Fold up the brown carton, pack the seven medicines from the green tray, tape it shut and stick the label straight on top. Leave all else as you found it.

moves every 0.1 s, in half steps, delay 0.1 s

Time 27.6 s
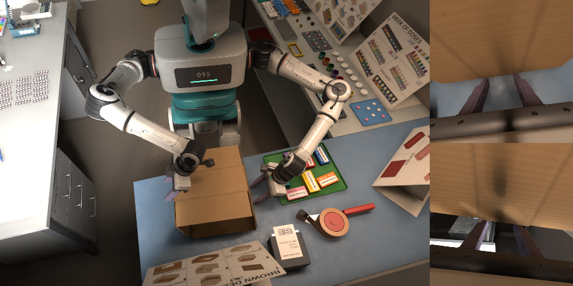C557 R452733350457590495512500401060e414648381 L533771359453588494488500599060e603683420

R568500513 L510498503496502522500
R566504510499502498500 L508498501496502522500
R563506509 L506496501496500522500
R559508507e555506505 L504498499498500521500
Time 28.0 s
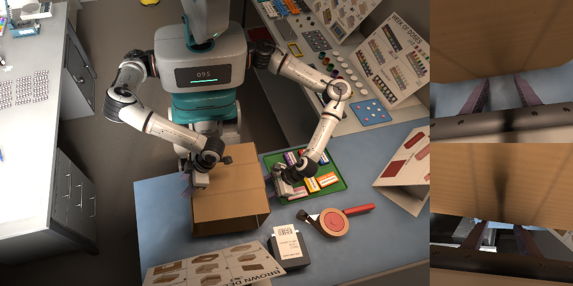C557 R466733352458590496510500401060e426650380 L535771359439579494490500599060e606688426

R556510507500500497500 L503498500498500521500
R552512505501500484500 L504498502498500521500
R548514505502500469500 L504498502498500521500
R540514504504502460500 L503498500498500518500
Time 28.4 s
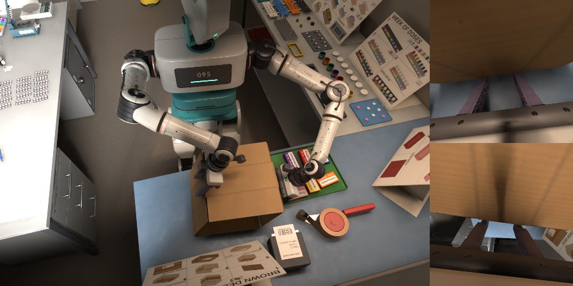C557 R478735354465593496510500401060e435652381 L536770359427568492490500599060e607693429

R537516503504500460500 L503498500497500517500
R532518504504500460500 L504498499498500514500
R530516504504500460500 L506500501498500511500
R526514502505500462500 L504500502
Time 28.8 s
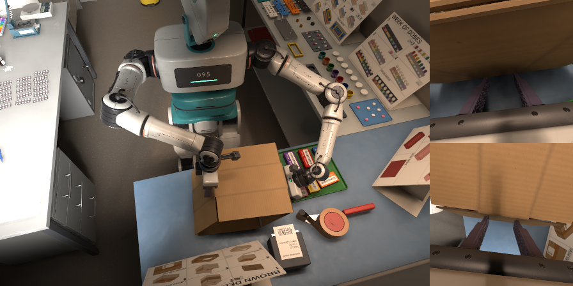C557 R486739354494600499510500401060e423654379 L537770359420559491490500599060e607697431

R523514501505500462500 L503498500501500502500
R518510502505500462500 L503500500
R511508502505500465500 L503500500
R506504501501500477500
